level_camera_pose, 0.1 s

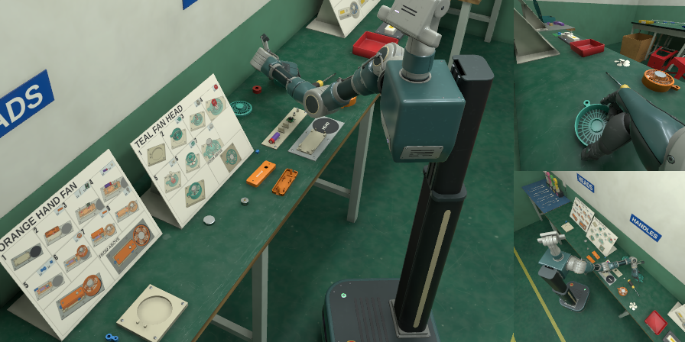R 111 1313 2064, -5 82 56, 100 0 10, 67, tips 15 -9 123, 15 101 125, 6 44 74, -10 40 66, -21 39 60. Base. Camera 1337, 0 66 75, 100 0 0
R528828766495582556600500510067t500500500i500500500m500500500r500500500l500500500 B500500500

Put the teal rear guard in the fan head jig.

R528828766495582556600500510054t500509501i500496500
